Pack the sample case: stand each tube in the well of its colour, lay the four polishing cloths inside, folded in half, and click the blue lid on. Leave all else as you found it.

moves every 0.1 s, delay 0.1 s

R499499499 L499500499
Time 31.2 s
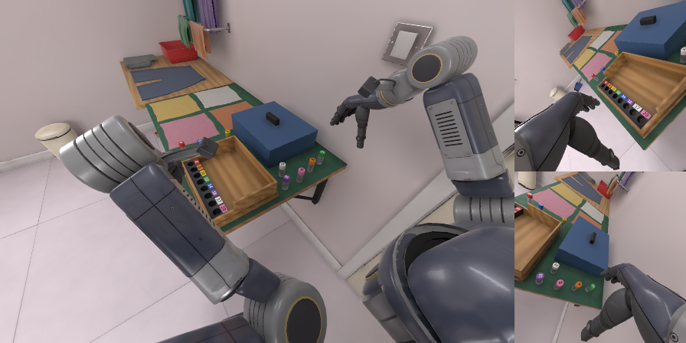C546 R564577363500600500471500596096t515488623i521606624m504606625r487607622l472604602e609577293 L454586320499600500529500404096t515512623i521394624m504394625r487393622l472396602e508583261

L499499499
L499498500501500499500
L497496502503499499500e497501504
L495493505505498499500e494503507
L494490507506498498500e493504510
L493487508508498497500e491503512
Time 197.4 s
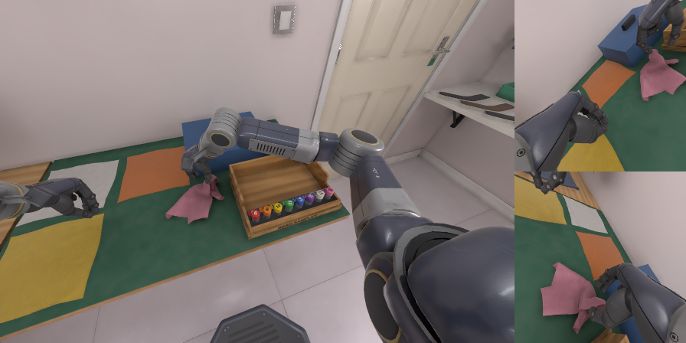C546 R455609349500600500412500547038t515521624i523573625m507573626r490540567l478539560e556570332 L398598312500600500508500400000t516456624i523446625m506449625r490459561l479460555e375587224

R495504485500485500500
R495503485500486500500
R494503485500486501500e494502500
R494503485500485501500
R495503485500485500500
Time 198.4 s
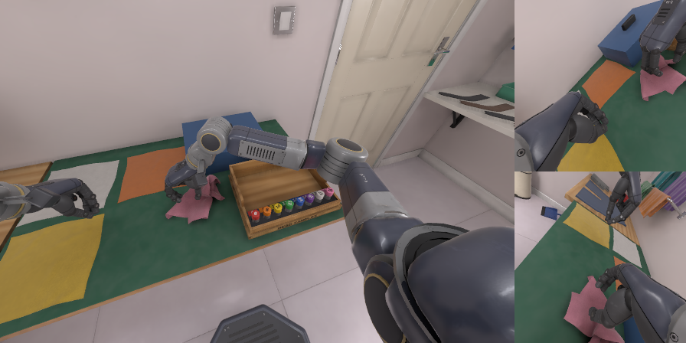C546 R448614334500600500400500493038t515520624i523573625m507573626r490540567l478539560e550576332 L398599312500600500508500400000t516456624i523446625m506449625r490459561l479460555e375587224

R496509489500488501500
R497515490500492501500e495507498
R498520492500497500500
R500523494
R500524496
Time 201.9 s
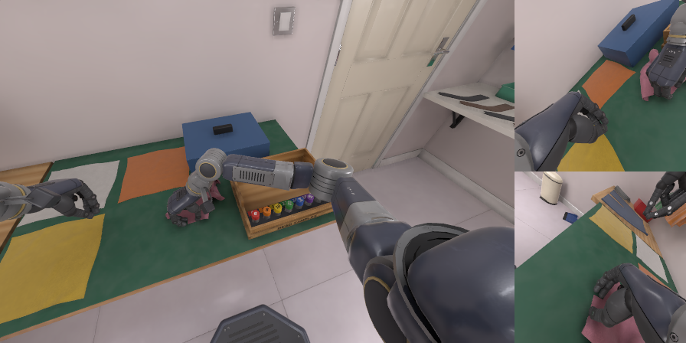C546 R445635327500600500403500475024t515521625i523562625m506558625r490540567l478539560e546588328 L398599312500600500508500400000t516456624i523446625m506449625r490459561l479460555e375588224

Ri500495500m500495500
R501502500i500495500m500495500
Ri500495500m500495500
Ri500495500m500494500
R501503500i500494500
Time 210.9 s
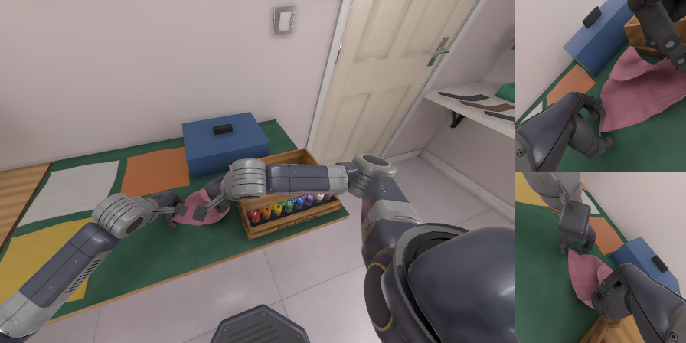C546 R473619328500600500430499572000t517538623i523546624m506542623r490543556l478542551e567584326 L434633329500600500507500400043t515482624i524424625m507424625r490460566l478461560e386605245

hold
L500500499
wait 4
L500501499
hold
L501501500
hold
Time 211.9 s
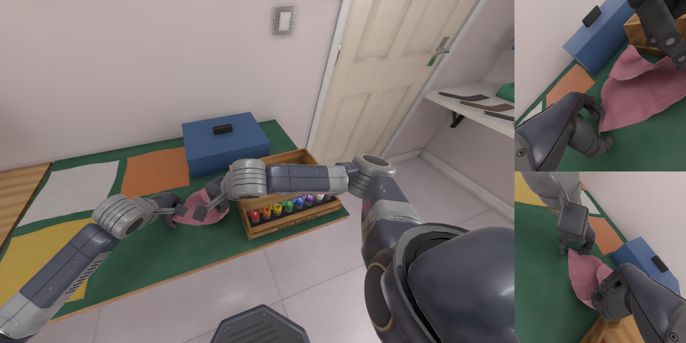C546 R473619328500600500430499572000t517538623i523546624m506542623r490543556l478542551e567584326 L433634329500600500507500400043t515482624i524424625m507424625r490460566l478461560e387605244

L501501499
hold
L500500499
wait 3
Lt500495500i500505500m500505500
hold
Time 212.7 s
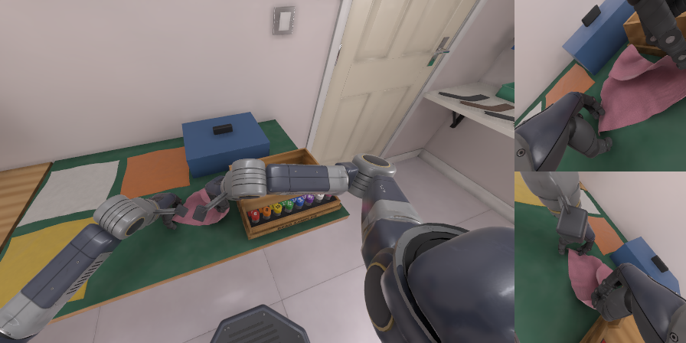C546 R473619328500600500430499572000t517538623i523546624m506542623r490543556l478542551e567584326 L433635329500600500507500400043t515482624i524424625m507424625r490460566l478461560e387605244

Lt500495500i500505500m500505500
Lt500496500i500505500m500505500
Lt500496500i500505500m500505500
Lt500496500i500505500m500506500
L501501499t500496500i500505500m500506500
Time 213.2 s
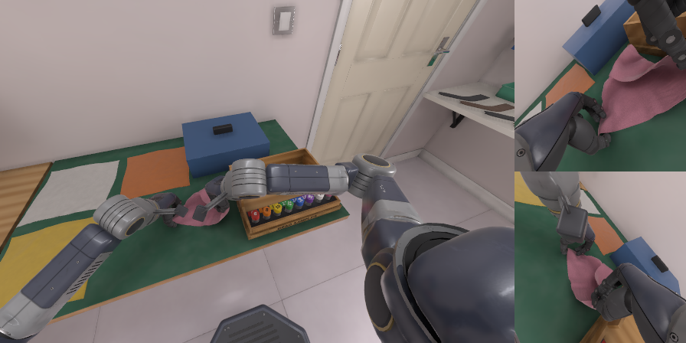C546 R473619328500600500430499572000t517538623i523546624m506542623r490543556l478542551e567584326 L433635329500600500507500400027t515475624i524433625m507432626r490460566l478461560e387605244

Lt500496500i500505500m500506500
L500501499t500495500i500505500m499506500
L501502499t500495500i499505500m499501499
Lt500495500i499505500
L500502498t500495500i500505500
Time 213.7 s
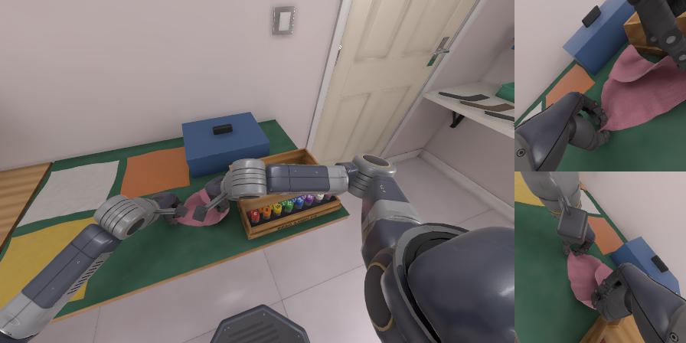C546 R473619328500600500430499572000t517538623i523546624m506542623r490543556l478542551e567584326 L433635329500600501507501400015t515468625i524440626m506437625r490460566l478461560e387605244

Lt500495500i500506500
Lt500495500i500502499
L501503498t500495500
Lt500495500
Lt500495499
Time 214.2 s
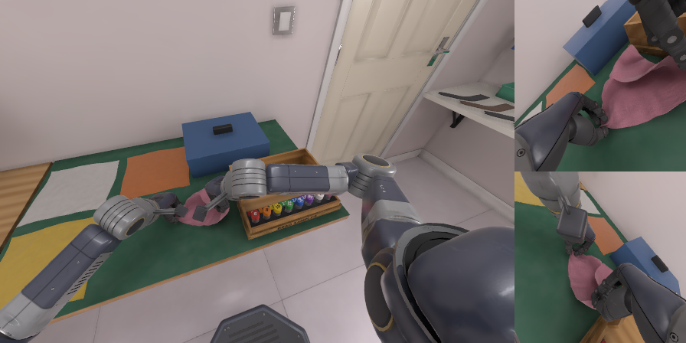C546 R473619328500600500430499572000t517538623i523546624m506542623r490543556l478542551e567584326 L433635329500600501507501400008t515461625i524440626m506436625r490460566l478461560e387606244

Lt500494500
Lt500495500
hold
Lt500496498i499504499m500502500
Lt501487494i498509497m500507498r500500497l501500498
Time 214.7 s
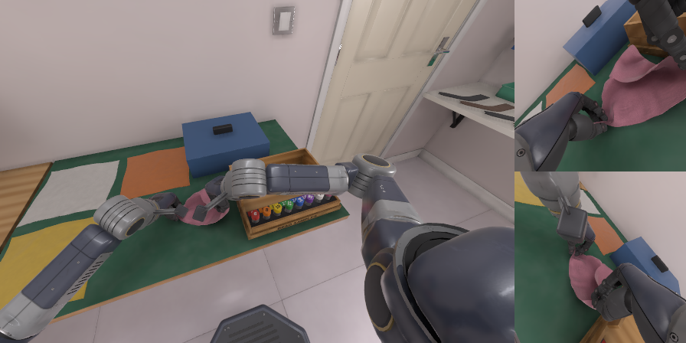C546 R473619328500600500430499572000t517538623i523546624m506542623r490543556l478542551e567584326 L433635329500600501507501400002t515455625i524440626m506436625r490460566l478461560e387606244

Lt503475489i497516495m500513495
Lt503473488i497518494m500513495r500500497l501500497
Lr500500497
Lr500500497l501500498
Lt504474487i495517493m499511495r500500497l501499498
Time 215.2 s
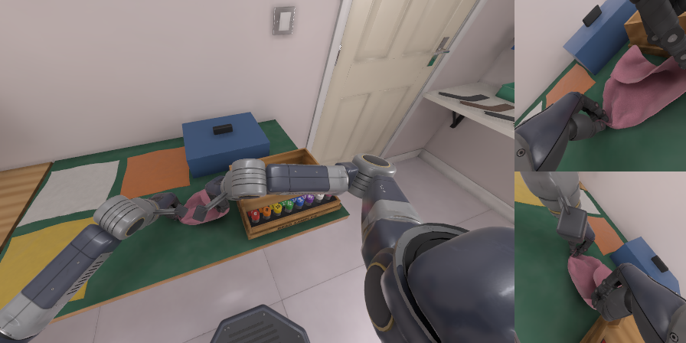C546 R473619328500600500430499572000t517538623i523546624m506542623r490543556l478542551e567584326 L433635329500600501507501400000t514451624i526443626m507441624r490460562l479461556e387606244

Lr500500497l500500498
Ll500500498
Lr500499497l500500498
Ll500499498
hold
Lr500499499l500499499
Lt505474487l500499499
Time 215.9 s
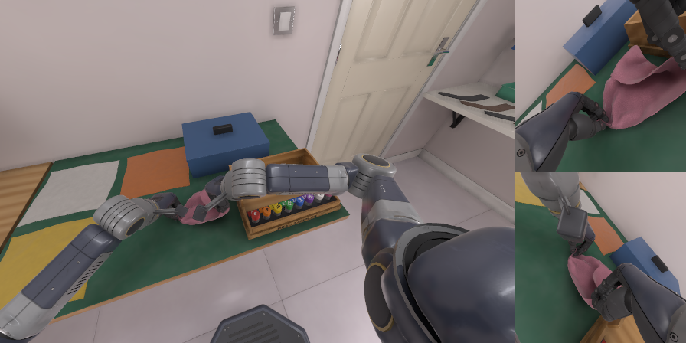C546 R473619328500600500430499572000t517538623i523546624m506542623r490543556l478542551e567584326 L433635329500600501507501400000t514451624i525443626m507442624r490459557l478459552e387606244

L501503498r500499499
Lr499499499l500499499
L501502498i495516494r499499499
Lr500499499
hold
Lt505473487r500499500
hold
Li496516493
Lm499511495
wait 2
R500497501 L500498498
R500494502 L499492498
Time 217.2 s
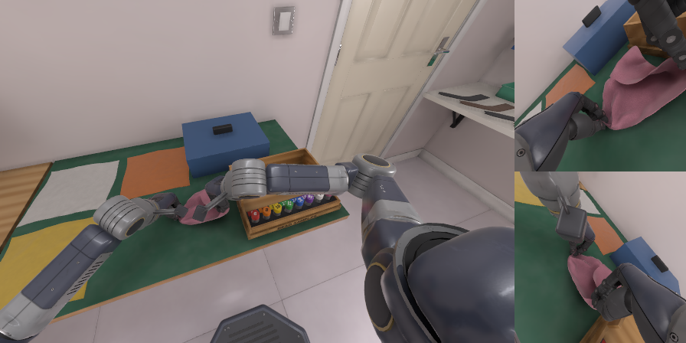C546 R473619328500600500430499572000t517538623i523546624m506542623r490543556l478542551e567584326 L433635329500600501507501400000t513451624i524443626m506442624r490457556l478458551e387606244

R500491504 L498484498
R501488505 L498479497
R501488506500501500500 L498477496
R501488506500502500500 L498477496
R500488506500503500500 L497478495499501500500e493487505
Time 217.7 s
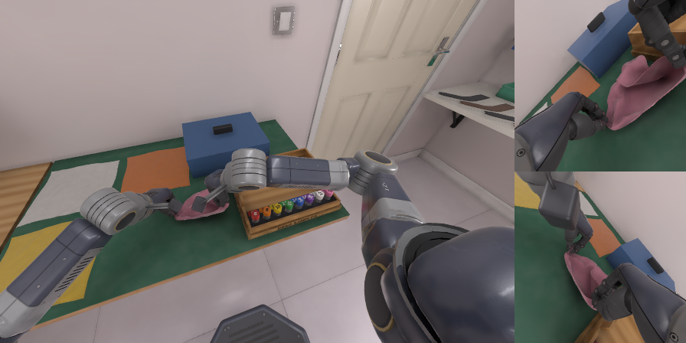C546 R473614331500600500431499572000t517538623i523546624m506542623r490543556l478542551e567582327 L432626328500600501507501400000t513451624i524443626m506442624r490457556l478458551e385602246

R500488507500505500500 L496478495e492486504
R501489507500505500500 L495477495
R501489507500505500500 L496477495500501500500
R501489507500505499500 L497478495
R501489507500505500500 L496479494
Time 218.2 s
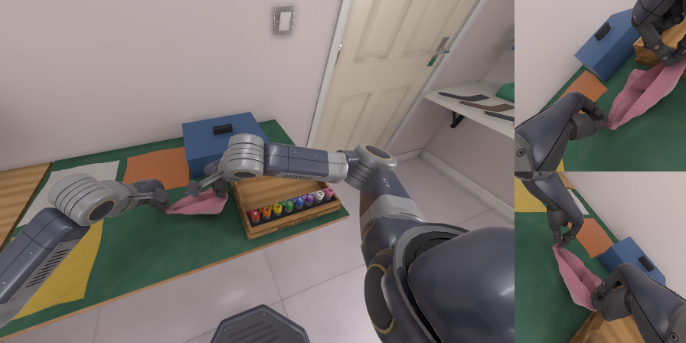C546 R473608335500600500437500577000t517538623i523546624m506542623r490543556l478542551e565578328 L430614326500600500506500400000t513451624i524443626m506442624r490457556l478458551e382596248

R501490506500504500500e498490503 L496480495
R501491505500504500500e499490503 L497482496499501501500
R501493504e496495501 L498487497
R501495503500502500500 L498491497500500500500
L499495498
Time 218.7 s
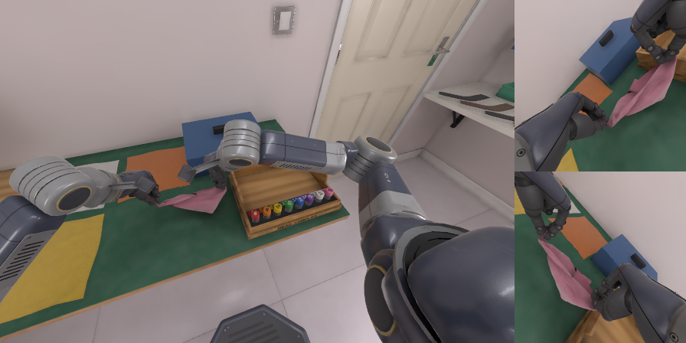C546 R473603339500600500442500582000t517539623i523546624m506542623r490543556l478542551e563574330 L428604324499600499504499400000t513451624i524443626m506442624r490457556l478458551e380590250

hold
hold
hold
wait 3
R501494500 L500494499
R501488500 L500488499
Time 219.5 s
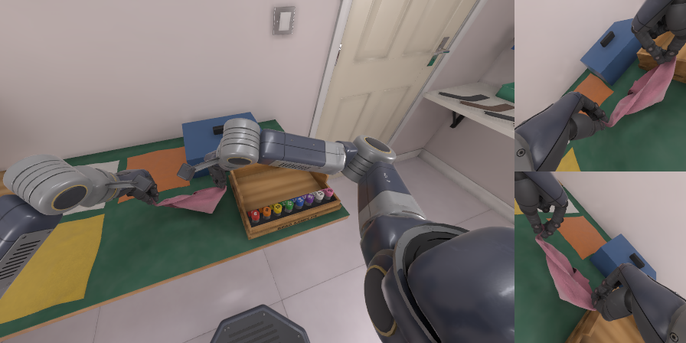C546 R473603339500600500443500582000t517539623i523546624m506542623r490543556l478542551e563574330 L428604324500600499504499400000t513451624i524443626m506442624r490457556l478458551e380590250

R502481499 L500481499
R502476499 L500476498e496481509
R502475500 L500474499
R502475500 L499474499
R502474500e497483502 L499474499
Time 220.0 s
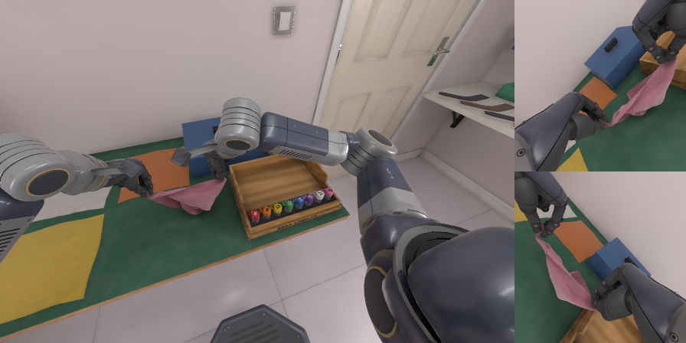C546 R473594339500600500443500582000t518539623i523546624m506542623r490543556l478542551e561569331 L428595323500600500505500400000t513451624i524443626m506442624r490457556l478458551e378583254

R502474500e498483502 L499474499
R502474500e496484501 L499473499e498481507
R502475499 L500473499e497474504
R502474499 L500473499e494469498
R502475500 L499475498e497473500
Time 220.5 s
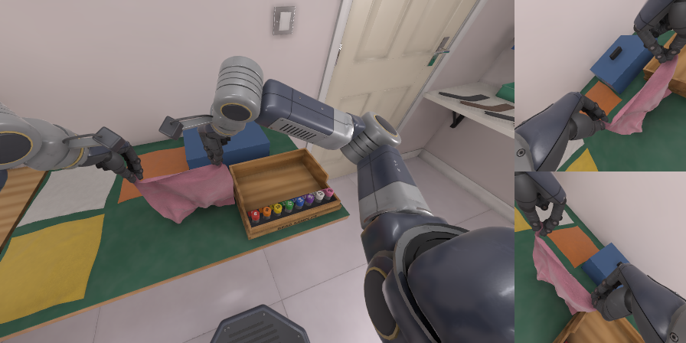C546 R474579339500600500443500582000t518539623i523546624m506542623r490543556l478542551e559560332 L427579324500600500504500400000t513451624i524443626m506442624r490457556l478458551e377572258

R502477500 L499477499e497475498
R502481500e498494501 L500480499e497476496
R502484500e498491500 L500484499e499483496
R502490499 L500489499e500491500
R501494499 Le500496500
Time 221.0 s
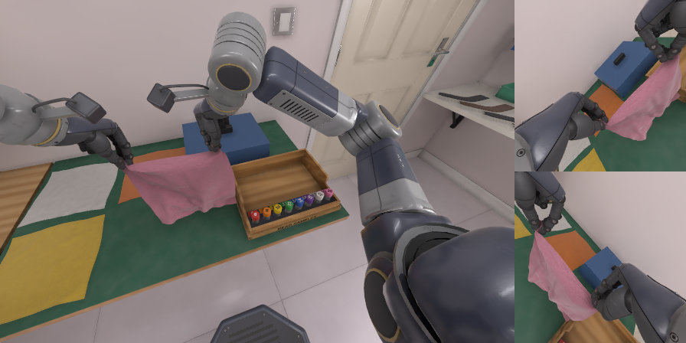C546 R474568339500600500443500582000t518539623i523546624m506542623r490543556l478542551e557554332 L427568323500600500504500400000t513451624i524443626m506442624r490457556l478458551e376559257

hold
hold
L500499499
hold
hold
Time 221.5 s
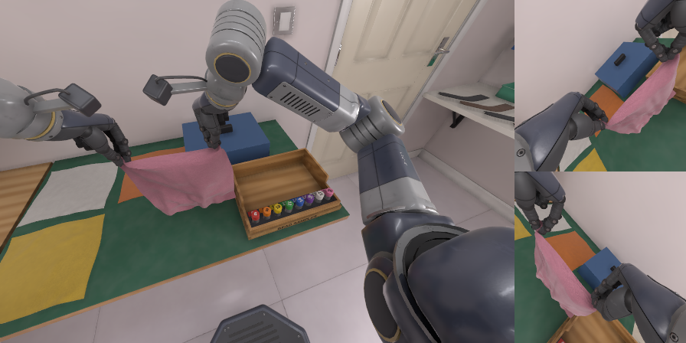C546 R474567339500600500443500582000t518539623i523546624m506542623r490543556l478542551e557553332 L427567323500600499505499400000t513451624i524443626m506442624r490457556l478458551e376557257

hold
hold
hold
hold
hold
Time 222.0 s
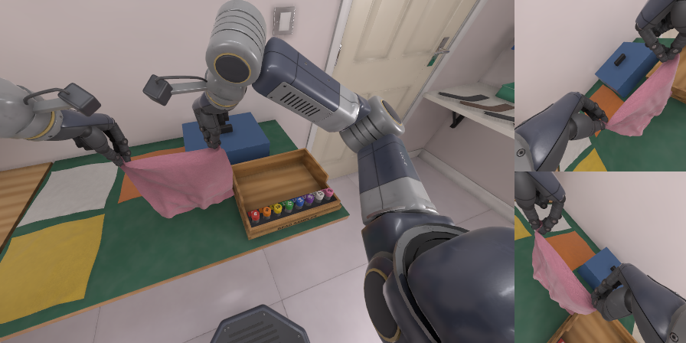C546 R474567339500600500443500582000t518539623i523546624m506542623r490543556l478542551e557553332 L427567323500600499505499400000t513451624i524443626m506442624r490457556l478458551e376557257

hold
hold
hold
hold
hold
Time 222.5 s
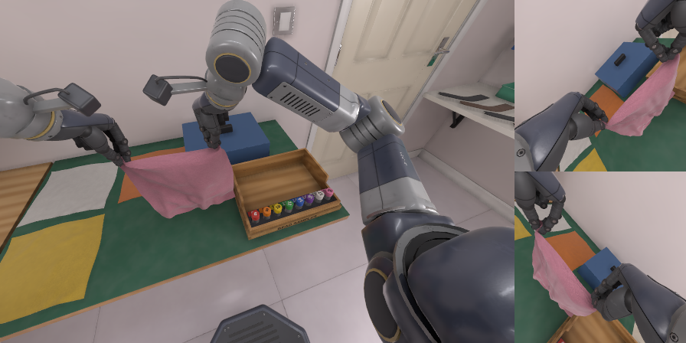C546 R474567339500600500443500582000t518539623i523546624m506542623r490543556l478542551e557553332 L427567323500600499505499400000t513451624i524443626m506442624r490457556l478458551e376557257

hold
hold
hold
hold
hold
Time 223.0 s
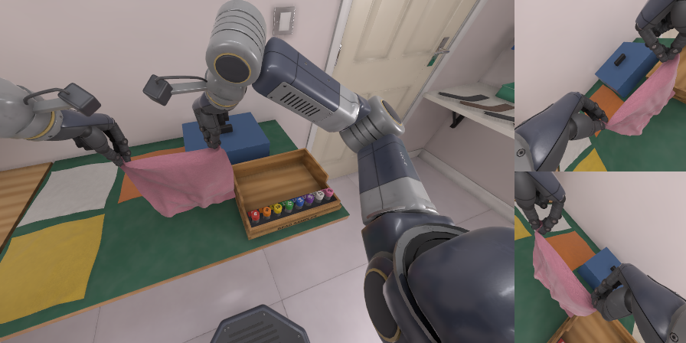C546 R474567339500600500443500582000t518539623i523546624m506542623r490543556l478542551e557553332 L427567323500600499505499400000t513451624i524443626m506442624r490457556l478458551e376557257

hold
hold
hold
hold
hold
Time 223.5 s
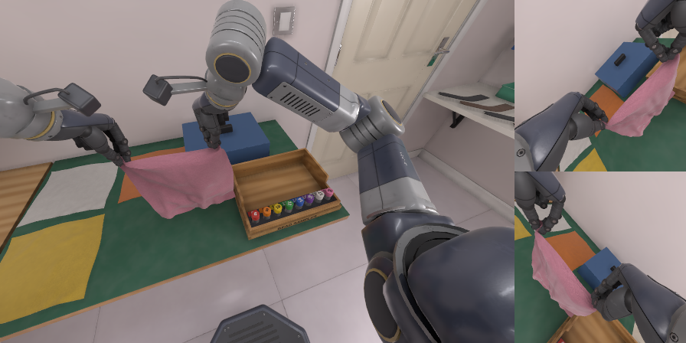C546 R474567339500600500443500582000t518539623i523546624m506542623r490543556l478542551e557553332 L427567323500600499505499400000t513451624i524443626m506442624r490457556l478458551e376557257

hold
R504493500e505491498 L503493499
R507486500e510480495 L506486499501501500500
R513479500e511481495 L511479500e505480505
R518476501501500500500e511487495 L516475501
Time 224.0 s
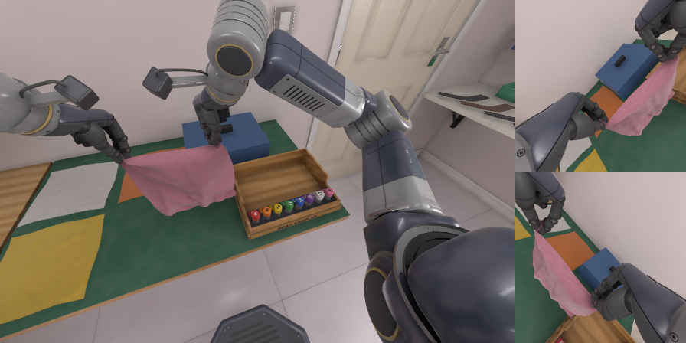C546 R475564339500600500443500582000t518539623i523546624m506542623r490543556l478542551e559548331 L428564323500600500504500400000t513451624i524443626m506442624r490457556l478458551e377555258

R525480503e516494495 L523479503e513482521
R530488506e525498493 L529487505
R533495508e529501491 L532494507
R534498507e529506491 L532498507
R534499507e528510491 L532499506
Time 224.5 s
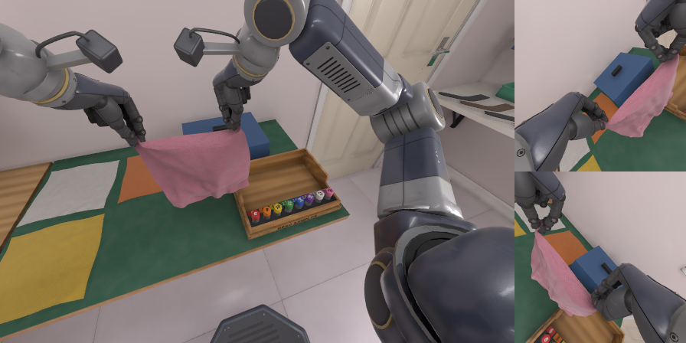C546 R486555341500600501443499582000t518539623i523546624m506542623r490543556l478542551e570545327 L439555325500600500504500400000t513451624i524443626m506442624r490457556l478458551e383545267

R533500507 L532500506
R533500507e525509489 L532500506
R533500507e527506486 L532500507
R534500507e526507485 L532500507
R533500507e525507484 L532500506
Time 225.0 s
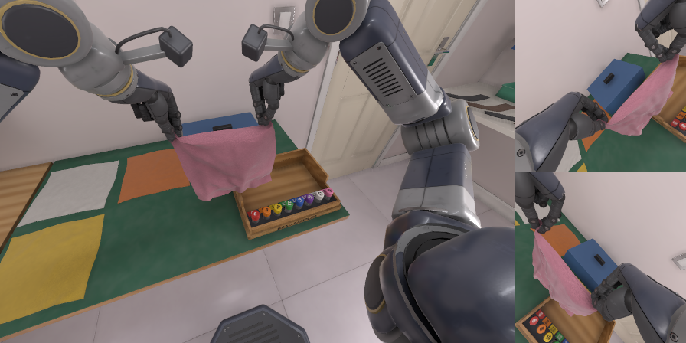C546 R506555346500600501443499582000t518539623i523546624m506542623r490543556l478542551e585550321 L458555330500600500504500400000t513451624i524443626m506442624r490457556l478458551e394539278

R533500507e525502481 L532500506
R533499507e523502481 L532500507
R533499507e519507484 L532500507
R532500507e516510486 L531500506
R532500507 L531500506e529500516
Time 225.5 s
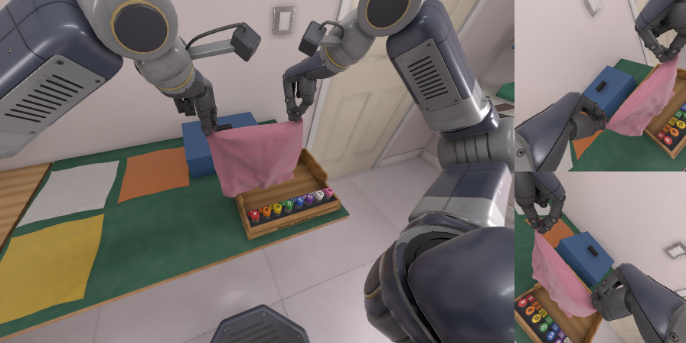C546 R523555350500600501443499582000t518539623i523546624m506542623r490543556l478542551e597553311 L476555334500600500504500400000t513451624i524443626m506442624r490457556l478458551e407534287

R532501507 L531502506
R531506506 L530507506
R528512505 L527513505
R522520502 L521521502
R515525500e509520486 L514527500
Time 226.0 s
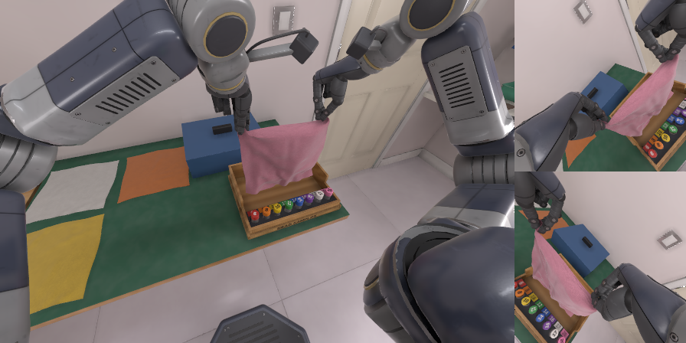C546 R540558353500600501443499582000t518539623i523546624m506542623r490543556l478542551e604560304 L492558337500600500504500400000t513451624i524443626m506442624r490457556l478458551e422535294

R509526499 L509528498
R506524498 L505525498
R504519498 L503520498
R503512499 L502513498
R501505498 L501507498
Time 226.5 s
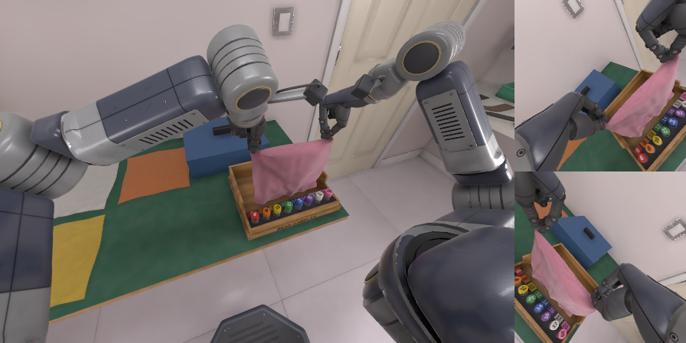C546 R546571353500600501443499582000t518539623i523546624m506542623r490543556l478542551e607572298 L498571338500600500504500400000t513451624i524443626m506442624r490457556l478458551e424542297

R499501498
hold
L498500498
hold
hold
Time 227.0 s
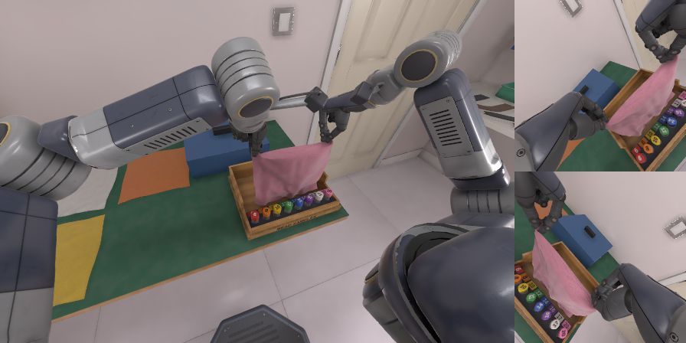C546 R546574353500600501443499582000t518539623i523546624m506542623r490543556l478542551e608574297 L499573337500600500504500400000t513451624i524443626m506442624r490457556l478458551e424543297

hold
hold
hold
hold
hold
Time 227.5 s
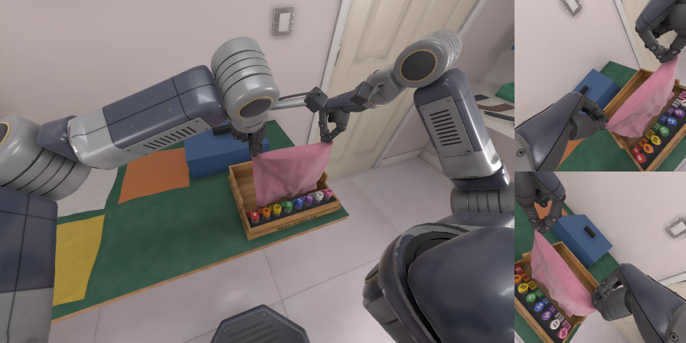C546 R546574353500600501443499582000t518539623i523546624m506542623r490543556l478542551e608574297 L499573337500600500504500400000t513451624i524443626m506442624r490457556l478458551e424543297

hold
hold
hold
R498502501 L498504500
R497506503 L496508502
R495511506 L494513505
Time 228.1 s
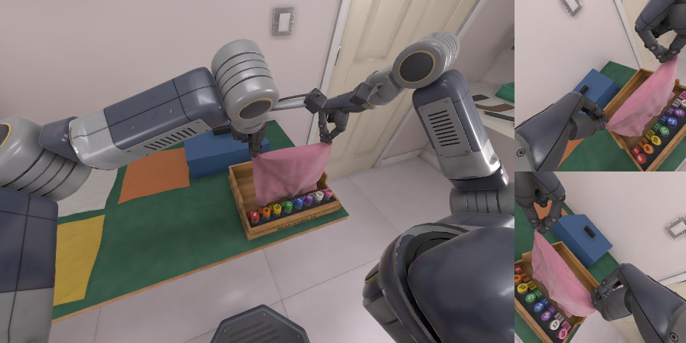C546 R546575354500600501443499582000t518539623i523546624m506542623r490543556l478542551e607574297 L498574338500600501504501400000t513451624i524443626m506442624r490457556l478458551e424543297

R494514508499500499500 L493516507499499501500e495506499
R494514511 L493516509
R494513512 L494514511500500500500
R494512512e497504503 L493513512
R494512512 L493514513
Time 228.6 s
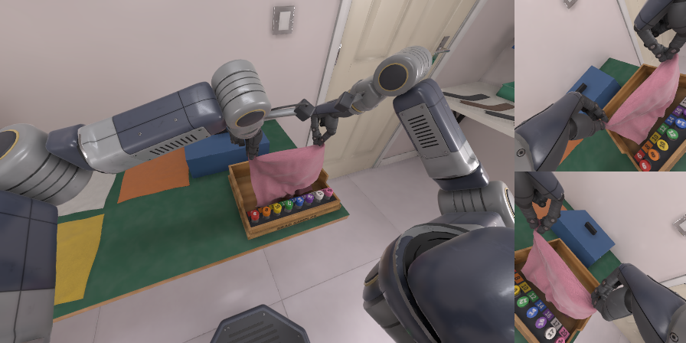C546 R543581359501600499443501582000t518539623i523546624m506542623r490543556l478542551e605577299 L496581343500600500504500400000t513451624i524443626m506442624r490457556l478458551e422546297

R495512513 L493514512
R495513513 L494515512
R495513512 L494514513
R495513512 L494515512
R495513513 L494514512
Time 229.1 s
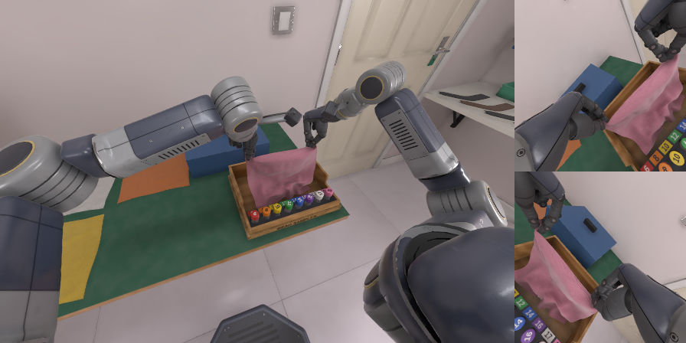C546 R541589367501600499443501582000t518539623i523546624m506542623r490543556l478542551e603580301 L494589351500600500504500400000t513451624i524443626m506442624r490457556l478458551e421551298

R494512513501500500500 L493514512
R495512512 L494515512e498507500
R495513512 L494515512e499505500
R495513513 L494514512
R495513513 L494514512
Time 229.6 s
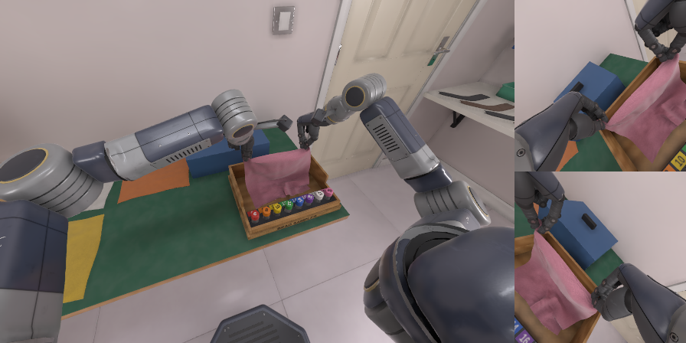C546 R539596374500600500443501582000t518539623i523546624m506542623r490543556l478542551e600583303 L491596358500600500504500400000t513451624i524443626m506442624r490457556l478458551e421554298

R495513513 L493515512
R495512512e495501505 L494515512
R495511511 L494513511
R496509510 L495510509
R497507507 L496508506
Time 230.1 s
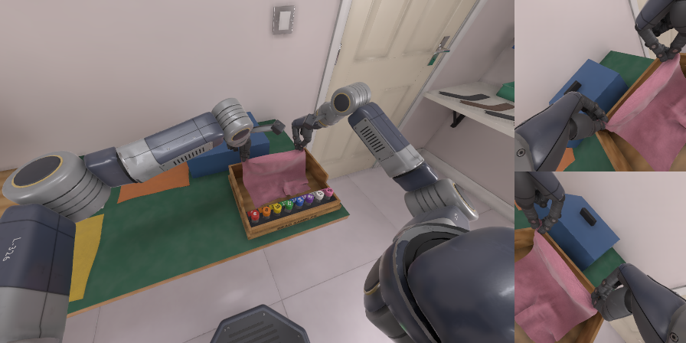C546 R537603380500600499443501582000t518539623i523546624m506542623r490543556l478542551e597585306 L489603364500600500504500400000t513451624i524443626m506442624r490457556l478458551e422558298

R498504504 L496507504
R498501502
hold
hold
hold
R498502501 L499504501
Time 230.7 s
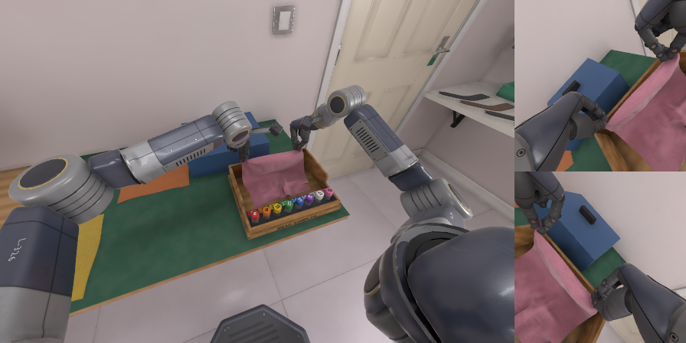C546 R536605383501600500443501582000t518539623i523546624m506542623r490543556l478542551e596586307 L489605367500600500504500400000t513451624i524443626m506442624r490457556l478458551e422560299

R497507503 L499508503
R498512501 L500513502
R500514498 L502516499501500500500
R502514493 L505516493e501506500
R504514488 L506514488
